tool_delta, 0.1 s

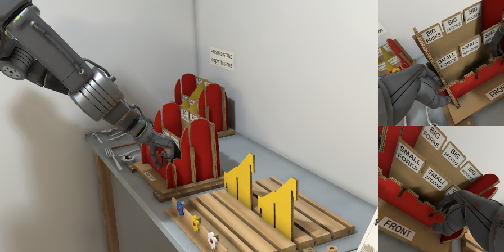R -101 562 1394, 8 99 5, 94 -10 31, 29, tips 13 19 104, 20 60 106, 5 60 105, -9 34 54, -18 33 48. L -174 552 1554, 13 95 -27, -92 1 -40, 15, tips 12 -21 104, 12 -60 106, 6 -37 61, -8 -34 54, -18 -33 47. Base. Camera 612, -2 31 95, 100 6 0

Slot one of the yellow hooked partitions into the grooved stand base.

R497499460500500500501t500500500i500500500m500500500r500500502l501500501 L490501475500500500499t500500500i500502500m499500501r500500501l500500500 B500500500
